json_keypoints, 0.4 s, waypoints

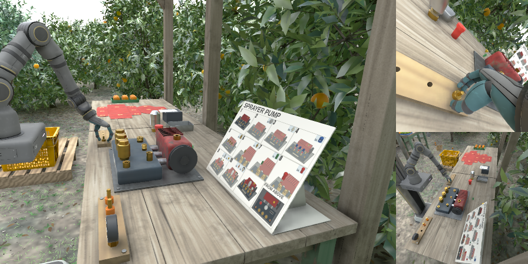R 413 197 30, 0 0 -100, 94 -35 0, 31, tips 13 18 104, 20 61 105, 5 62 105. Base. Camera 396 -1092 412, 35 90 -27, 93 -36 3
{"arm": {"points": [412.7, 196.8, 150.3, 388.8, 205.5, 30.3, 436.3, 187.9, 30.3], "thumb": [13.2, 18.4, 103.7], "index": [20.0, 61.2, 105.0], "middle": [5.5, 62.1, 104.8]}, "base": [0.0, 0.0, 0.000]}

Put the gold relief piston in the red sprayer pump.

{"arm": {"points": [412.7, 196.8, 150.4, 393.6, 203.8, 30.4, 431.5, 189.8, 30.4], "thumb": [12.8, 23.5, 104.5], "index": [20.0, 53.4, 105.5], "middle": [5.5, 55.3, 105.2]}, "base": [0.0, 0.1, 0.000]}
